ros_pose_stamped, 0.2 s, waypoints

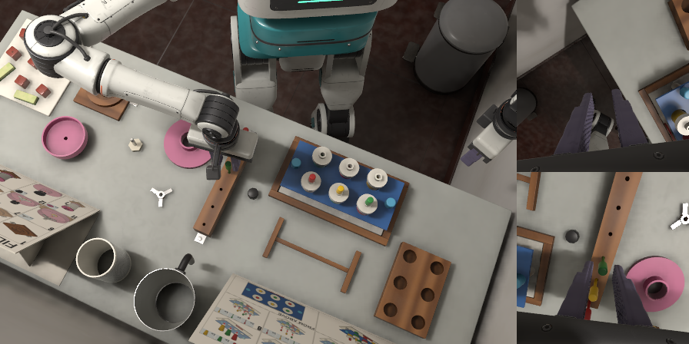R 375 -210 110, 0 0 -100, -35 -94 0, 29. L 409 310 163, 0 0 -100, 64 -77 0, 28. Base. Camera 728 -157 1185, -29 1 -96, 7 100 -1
right_pose: {position: {x: 0.3747, y: -0.2101, z: 0.1102}, orientation: {x: 0.984, y: -0.176, z: 0.000, w: 0.000}}
right_gripper: {position: 0.0286}
left_pose: {position: {x: 0.4092, y: 0.3097, z: 0.1626}, orientation: {x: -0.941, y: -0.339, z: -0.001, w: 0.000}}
left_gripper: {position: 0.0276}
base: {forward: 0.0000, left: 0.0000, turn_left: 0.000}

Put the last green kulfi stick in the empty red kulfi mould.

right_pose: {position: {x: 0.3747, y: -0.2101, z: 0.0942}, orientation: {x: 0.984, y: -0.176, z: 0.001, w: 0.000}}
left_pose: {position: {x: 0.4091, y: 0.3098, z: 0.1626}, orientation: {x: -0.941, y: -0.339, z: -0.002, w: 0.000}}
